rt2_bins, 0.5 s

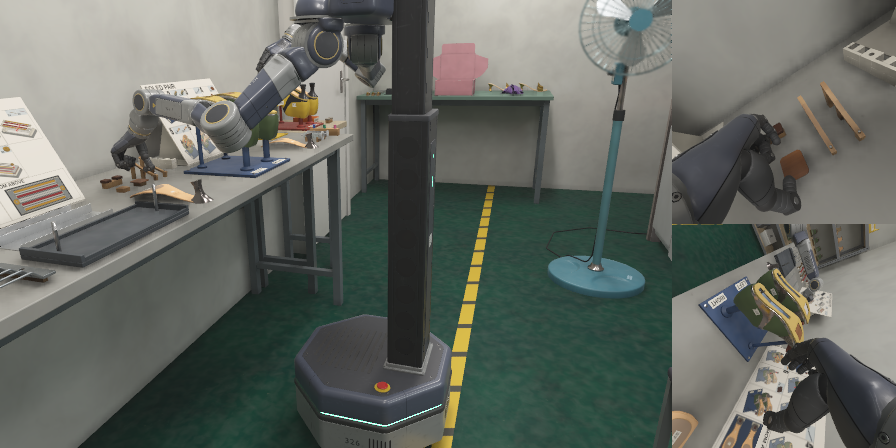R 464 -308 1123, 50 0 -86, 0 100 0, 70, tips 15 4 124, 21 89 125, 4 89 125, -13 90 122, -27 90 109. L 634 258 888, 0 -14 -99, -100 -1 0, 30, tips 16 -16 107, 16 -78 108, 7 -43 74, -10 -41 66, -21 -39 59. Base. Camera -380 1421 1203, 31 -89 -32, -95 -32 -3

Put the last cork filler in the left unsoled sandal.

0 128 128 128 128 128 128 68 128 128 128 128 128 128 128 128 128 128 128 128 128 128 128 128 127 123 128 128 128 175 128 128 128 128 128 128 128 128 128 128 128 128 128 128 128 128 128 128
